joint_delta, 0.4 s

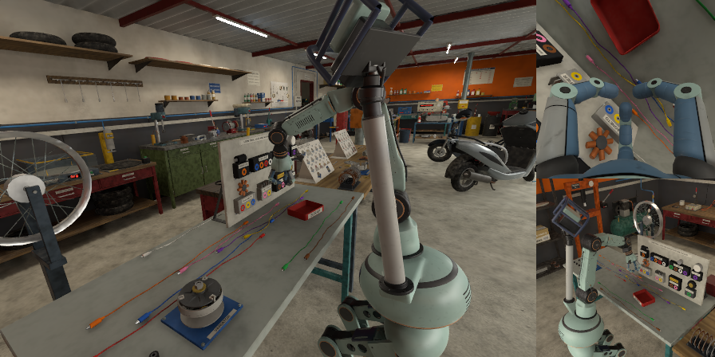R joints -16 -3 108 -27 61 -82, 412 19 994, 17 -31 -93, -32 88 -35, 21, tips 0 -19 133, 16 9 132, -16 9 132. Torso joints 142. Base. Camera -240 876 1333, 63 -72 -28, -76 -65 -5

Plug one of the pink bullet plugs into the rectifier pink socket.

R564585518438390421501t500500500i500500500m500500500
